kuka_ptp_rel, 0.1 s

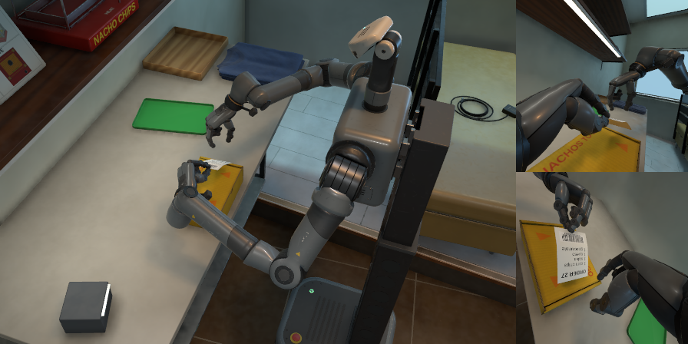R joints 39 52 -47 122 48 -70 31, 535 -69 1039, -3 -2 -100, 79 61 -4, 24, tips 17 18 124, 26 74 125, 6 43 75, -13 40 66. L joints 11 28 -5 102 108 -65 -22, 520 80 1047, -24 -85 -46, -71 48 -51, 0, tips 16 -40 122, 24 -49 124, 6 -45 64, -14 -43 56. Torso joints 752. Base. Camera -14 1153 2205, 23 -68 -70, -94 -34 2

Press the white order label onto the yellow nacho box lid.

R: PTP_REL {A1 0.66, A2 -1.40, A3 -1.22, A4 -0.20, A5 -0.77, A6 -1.21, A7 1.12}
R: GRIP(24.2)
L: PTP_REL {A1 -0.51, A2 -0.93, A3 0.33, A4 -1.25, A5 0.74, A6 -0.39, A7 -2.26}
L: GRIP(0.1)
